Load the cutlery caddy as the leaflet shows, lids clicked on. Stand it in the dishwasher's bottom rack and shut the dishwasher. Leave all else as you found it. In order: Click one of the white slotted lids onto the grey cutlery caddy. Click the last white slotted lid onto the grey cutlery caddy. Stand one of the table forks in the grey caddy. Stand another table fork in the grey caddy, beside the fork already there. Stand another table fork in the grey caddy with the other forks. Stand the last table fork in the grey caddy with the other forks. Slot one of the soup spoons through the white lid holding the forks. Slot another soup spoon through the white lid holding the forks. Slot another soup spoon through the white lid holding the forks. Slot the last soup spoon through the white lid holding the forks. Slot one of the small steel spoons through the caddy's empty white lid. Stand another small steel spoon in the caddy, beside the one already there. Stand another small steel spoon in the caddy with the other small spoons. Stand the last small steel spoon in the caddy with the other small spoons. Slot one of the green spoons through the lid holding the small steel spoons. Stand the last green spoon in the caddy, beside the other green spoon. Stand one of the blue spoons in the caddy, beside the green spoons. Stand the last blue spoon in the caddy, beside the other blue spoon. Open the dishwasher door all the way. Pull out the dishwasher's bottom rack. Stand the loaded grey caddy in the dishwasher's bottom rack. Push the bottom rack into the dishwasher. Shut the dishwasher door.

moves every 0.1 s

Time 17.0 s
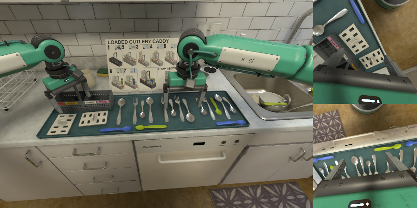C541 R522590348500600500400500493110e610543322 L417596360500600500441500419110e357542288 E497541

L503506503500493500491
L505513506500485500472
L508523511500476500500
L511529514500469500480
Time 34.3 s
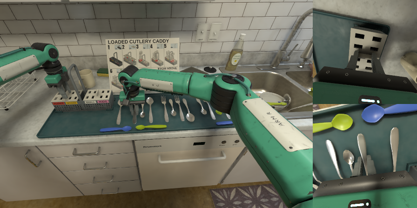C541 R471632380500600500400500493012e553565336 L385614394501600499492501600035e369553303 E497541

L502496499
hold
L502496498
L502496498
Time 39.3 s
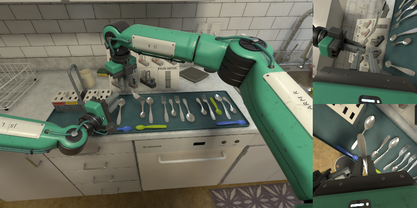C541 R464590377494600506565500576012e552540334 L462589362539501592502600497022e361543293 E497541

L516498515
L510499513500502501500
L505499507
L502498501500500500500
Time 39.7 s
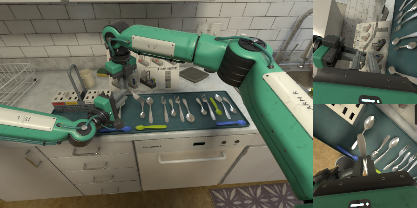C541 R464590376494600505565500576012e552540334 L466589367543501590500600499022e365543297 E497541

hold
L501499499
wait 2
R502498499
L502499499
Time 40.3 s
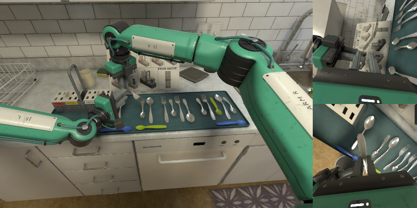C541 R464590377494600505565500576012e553540334 L466589368542501591500600499022e365543297 E497541

hold
hold
hold
L503498503
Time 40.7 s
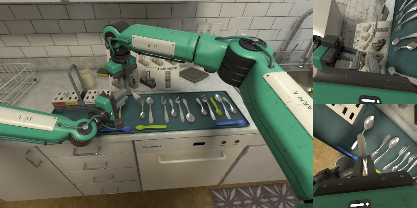C541 R464590377494600506565500576012e553540334 L467589368542501591500600499022e365543297 E497541

L505497507
L507496511
L509496513
L508496512
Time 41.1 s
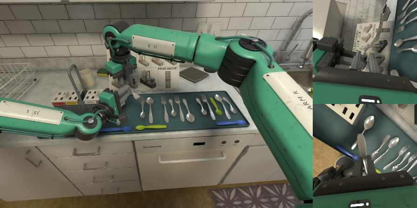C541 R464590377494600506565500576012e553540334 L469588373542500591500600499022e368542300 E497541

L506496508
L503497504
hold
hold
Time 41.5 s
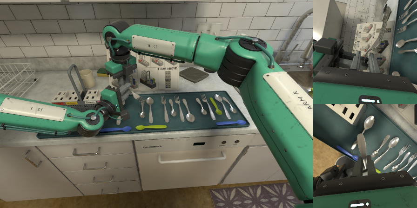C541 R464590377494600506565500576012e552540334 L470587375542500591500600499022e369542301 E497541

L501499498500500500478
hold
hold
hold
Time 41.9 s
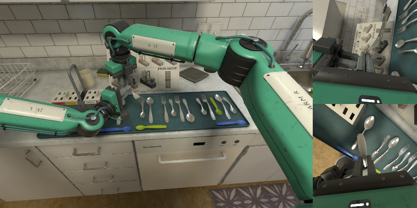C541 R464590377493600506565500576012e553540334 L470587375542501591501600499002e369542301 E497541

L502498499
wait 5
L501497498
hold
hold
hold
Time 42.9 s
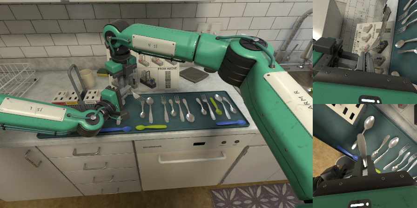C541 R464590376493600506565500576012e553540334 L470587375542501591501600499002e369541301 E497541

R501501499500500500520
hold
hold
hold
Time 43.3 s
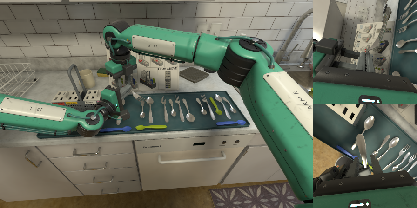C541 R464590377494600506565500576032e553540334 L470587375542500591500600499002e369541301 E497541

R502495498500500500512
R504487497
R505481496501500500512
R505480496
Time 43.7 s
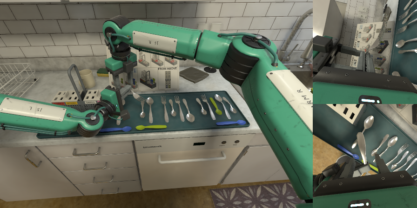C541 R465586376494600506565500576056e554538334 L470587375542501591500600499002e369541301 E497541

R504485496
R503492498
hold
R501499499
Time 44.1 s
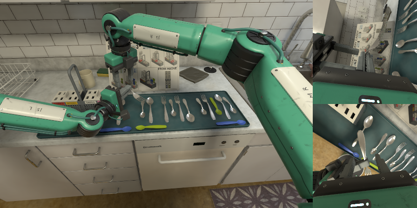C541 R466582375494600506565499576056e554536334 L470587375542501591500600499002e369541301 E497541

hold
R504500499500496500497 L500499496500499498500
R510501501500489500500 L497499489498497493500
R518503503499480499493 L488498484495495487500
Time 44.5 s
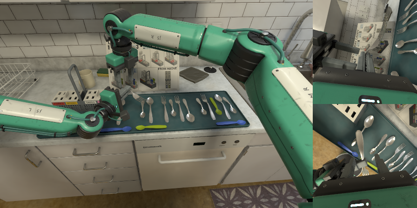C541 R468583376493600506559499581053e556536334 L469587373540500591505600498002e368543301 E497541

R526504505499471499500 L475497482493492481500e480514483
R530505505500465499492 L460496485492490476500e471517472
R531506506500464499500 L448495493492490475500e465517461
R531507506500464498493 L440495499492490475500e464513454
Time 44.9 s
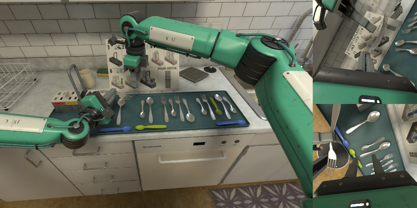C541 R479585378493600502516499599038e565540335 L453586368528500596537592490002e356549289 E497541

R530509506500464498500 L438495501491490475500
R529512505500463499494 L438495500491490475500
R528514503500463499500 L439495500491490476500
R526517502500464498500 L439496500491489476500
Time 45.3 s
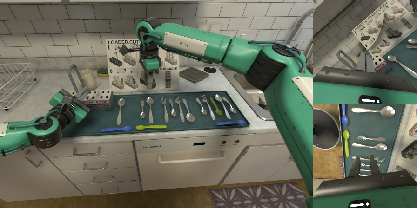C541 R491590381495600499462499593025e574544335 L426584368514505599570570487002e343554266 E497541

R524521502501464498500 L439496500492489476500
R522524501501463499500 L441496502492490476500
R522528500501463499500 L443497506491490476500
R521530500501464499500 L448498514491490476500
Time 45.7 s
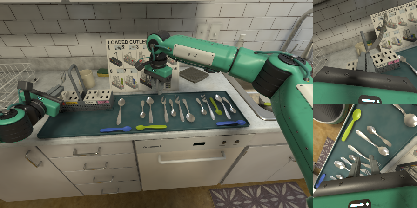C541 R499599382497600498424499565025e581551334 L403584369503513599590543491002e338557247 E497541

R519531499501464499500 L454499523491490476500e500495497
R518531499501464499500 L463500525492491479500e502491507
R517531499501466499500e511514498 L474499521495493484500e502494510
R515525499501472499500 L485498513497496491500
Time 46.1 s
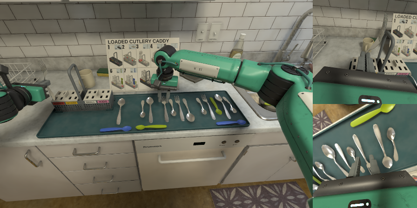C541 R508615382500600499401500512025e588557333 L383583379496525597600508502002e338554247 E497541

R510515498501481500500 L494499504498498496500
R506508498500489500500
hold
R501500499
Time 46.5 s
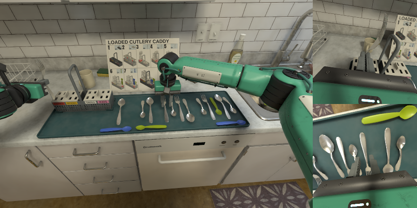C541 R510619382500600500400500492025e590559333 L381584381495527596600505504002e338554248 E497541

hold
hold
L501498507
L500498517
